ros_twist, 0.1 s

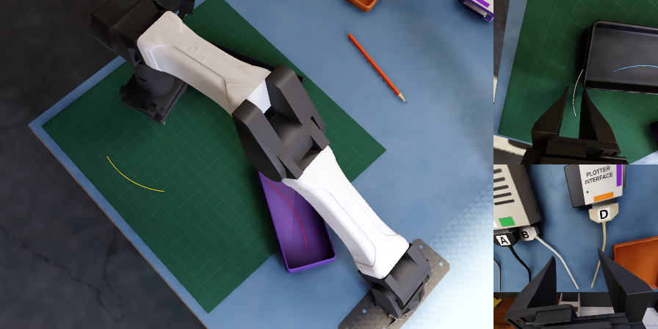R 397 -296 114, -3 -5 -100, -5 100 -5, 75. L 561 283 18, 1 -2 -100, -97 -25 0, 25. Camera 97 587 1032, 25 -26 -93, -72 -69 0

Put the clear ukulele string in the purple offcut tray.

right_twist: {linear: {x: 0.000, y: 0.000, z: 0.000}, angular: {x: 0.00, y: 0.00, z: 0.00}}
right_gripper: {position: 0.075}
left_twist: {linear: {x: 0.006, y: 0.001, z: -0.038}, angular: {x: 0.00, y: 0.00, z: 0.00}}
left_gripper: {position: 0.025}
